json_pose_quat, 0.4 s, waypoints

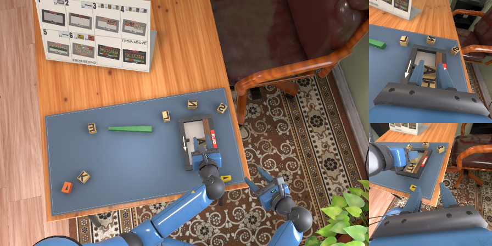R 490 -172 850, 53 63 -57, 76 -65 0, 46. L 573 35 817, 77 35 -53, 41 -91 0, 33. Base. Camera 170 -10 2211, 31 8 -95, 27 -96 0
{"right": {"position": [0.490, -0.172, 0.850], "rotation": [0.195, -0.805, -0.372, -0.419], "gripper": 0.046}, "left": {"position": [0.573, 0.035, 0.817], "rotation": [0.103, -0.856, -0.184, -0.473], "gripper": 0.033}, "base": [0.000, 0.000, 0.000]}

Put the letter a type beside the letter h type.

{"right": {"position": [0.490, -0.172, 0.849], "rotation": [0.192, -0.806, -0.369, -0.421]}, "left": {"position": [0.571, 0.033, 0.795], "rotation": [0.103, -0.855, -0.186, -0.473], "gripper": 0.029}, "base": [-0.001, 0.000, 0.000]}
